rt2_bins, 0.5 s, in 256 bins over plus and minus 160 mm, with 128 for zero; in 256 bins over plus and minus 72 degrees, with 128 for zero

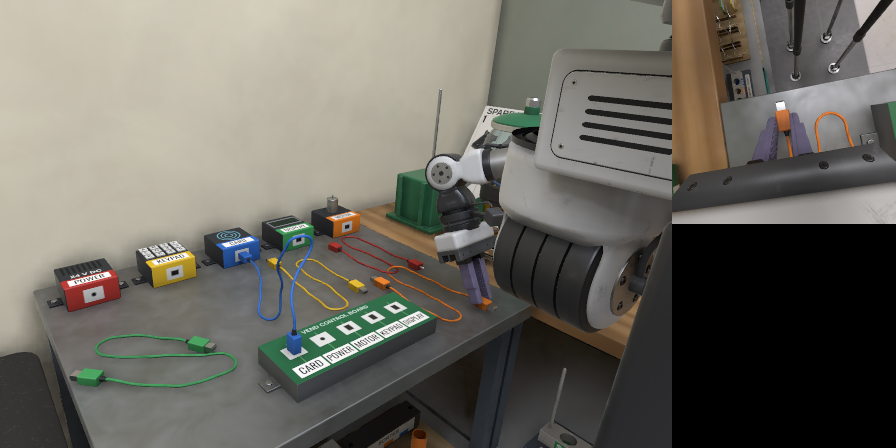R 478 -256 877, -45 0 -89, -3 100 1, 18. Base. Camera 75 409 1286, 72 -59 -36, -62 -78 3

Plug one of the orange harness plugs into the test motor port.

0 137 127 219 129 128 159 254 128 128 128
